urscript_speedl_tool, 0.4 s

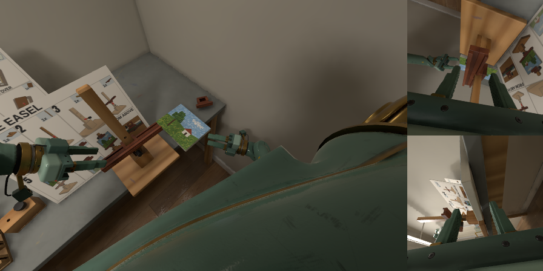R 30 612 331, -97 0 26, 0 100 0, 51. L -305 428 175, 53 78 34, -70 17 70, 53. Base. Head -30 60. Camera 1418, 0 87 50, 100 0 0

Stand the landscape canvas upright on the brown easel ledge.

speedl(in_tool([0.002, -0.005, 0.114, 0.00, 0.00, 0.00]), a=5) # right
rq_move(136) # right
speedl(in_tool([0.001, 0.001, -0.001, 0.00, 0.00, 0.00]), a=5) # left
rq_move(133) # left
set_base([0.000, 0.000, 0.000])
set_head([0.00, 0.00])
